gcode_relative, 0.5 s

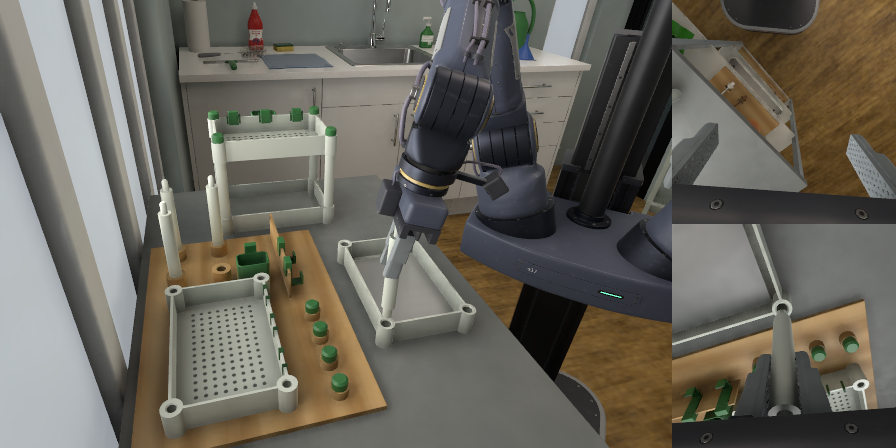R 519 -255 150, 11 -18 -98, 86 52 0, 19. L 366 91 292, 0 0 -100, 0 100 0, 110. Base. Camera 991 -99 506, -76 -39 -52, -48 88 4

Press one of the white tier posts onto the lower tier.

T1 G91 G1 X0.1 Y0.2 Z-24.0 A0.0 B0.0 C0.0 S0.0
